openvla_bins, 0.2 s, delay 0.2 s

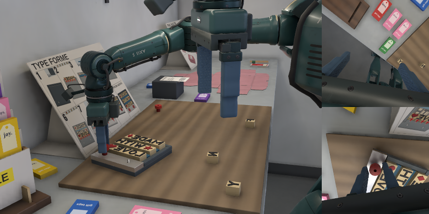R -146 97 933, 4 95 30, 1 -30 95, 32. L 78 -17 521, 3 95 30, -14 -29 95, 110. Base. Camera 430, -3 -95 -30

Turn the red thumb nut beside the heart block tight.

128 128 128 124 43 101 74 128 128 128 128 128 128 255 128 128 128
